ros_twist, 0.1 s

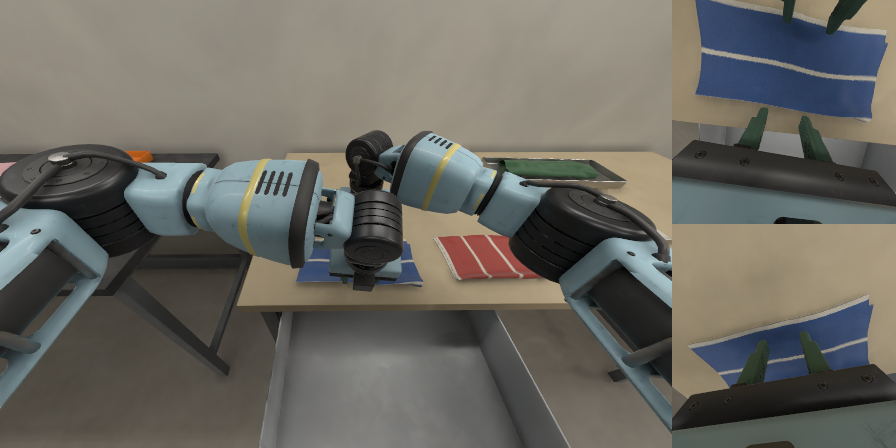R 593 -62 890, -8 1 -100, -7 -100 0, 44. L 462 -47 898, 28 0 -96, -8 -100 -2, 44. Base. Head 0 43. Camera 206 0 1289, 73 0 -68, 0 -100 0

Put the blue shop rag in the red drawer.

right_twist: {linear: {x: 0.011, y: 0.025, z: -0.024}, angular: {x: -0.05, y: -0.04, z: 0.21}}
right_gripper: {position: 0.044}
left_twist: {linear: {x: 0.000, y: -0.026, z: -0.007}, angular: {x: -0.02, y: -0.08, z: 0.24}}
left_gripper: {position: 0.044}
cmd_vel: {linear: {x: 0.000, y: 0.000}, angular: {z: 0.00}}
head: {pan: 0.00, tilt: 0.00}
